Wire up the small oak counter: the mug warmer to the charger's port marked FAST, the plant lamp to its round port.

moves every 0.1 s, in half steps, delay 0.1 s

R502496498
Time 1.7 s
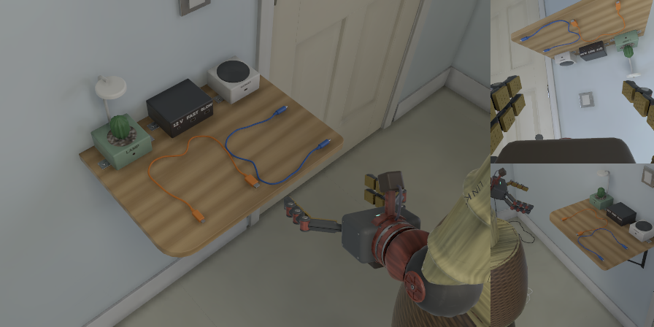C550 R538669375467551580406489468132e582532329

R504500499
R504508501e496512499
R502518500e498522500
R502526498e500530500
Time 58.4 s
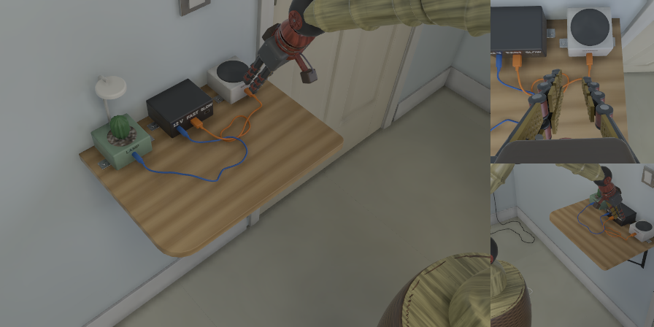C550 R510694473466585540574498567035e593584375

R507466463514498513500
R508476477509498508500
R508484487504500503500
R505490495
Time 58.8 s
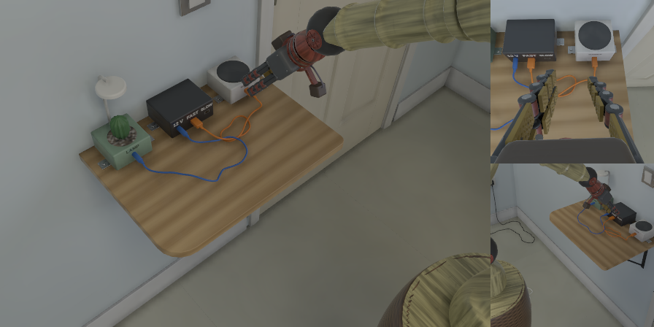C550 R512689468460579546574498567045e599581367

hold
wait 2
R504496499
hold
R505496497
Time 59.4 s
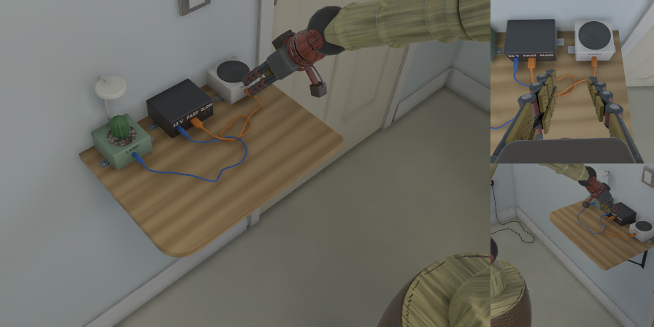C550 R512689467460579546574498567045e599581367

hold
R504496499
hold
hold
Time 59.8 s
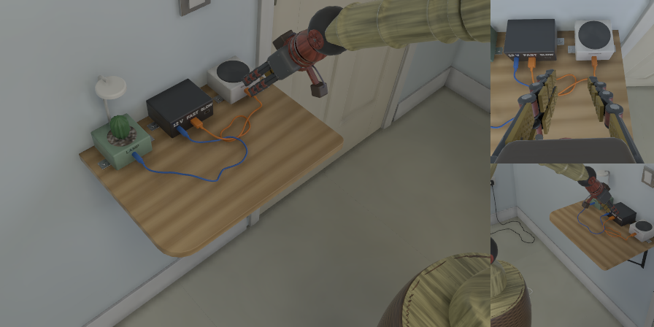C550 R512689467460579546574498567045e599581366

hold
hold
hold
hold
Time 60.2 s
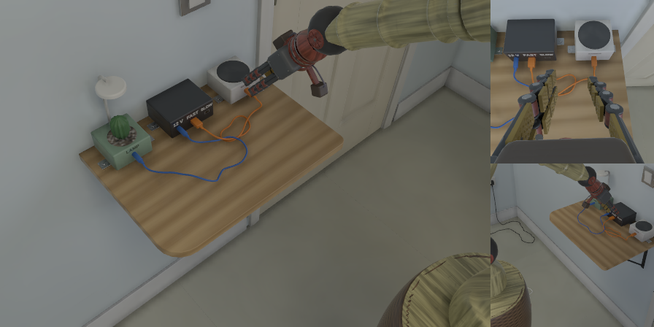C550 R512689467460579546574498567045e599581366

hold
hold
hold
hold
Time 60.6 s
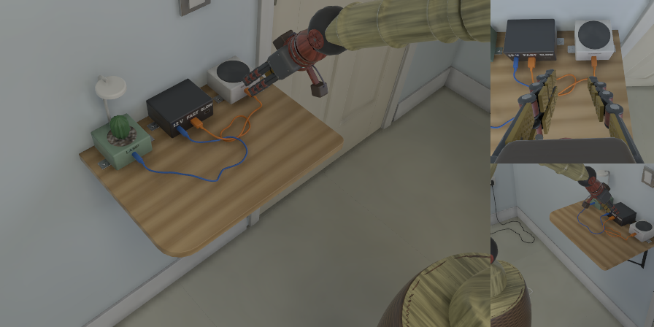C550 R512689467460579546574498567045e599581366

done
